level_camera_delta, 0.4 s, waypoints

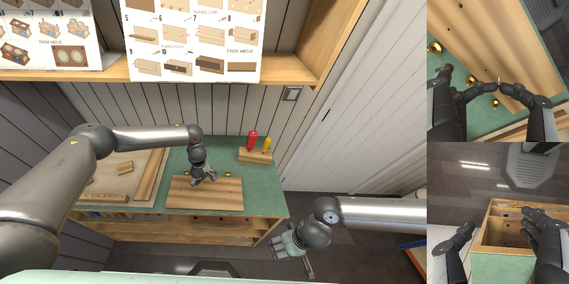R 287 738 110, 0 100 -1, -99 0 -14, 83, tips 0 -51 145, 23 50 147, 0 50 146, -23 50 147. L -59 695 383, 2 100 2, -70 3 -71, 2, tips 0 12 129, 23 -83 143, 0 -8 131, -23 -86 142. Base. Head 2 47. Camera 1642, 0 73 68, 100 0 0

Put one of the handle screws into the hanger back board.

R500500500500500500501t500500500i500500500m500500500r500500500 L599505517501511500498t500497498i500500500m500505497r500495497 B500500500 E499500
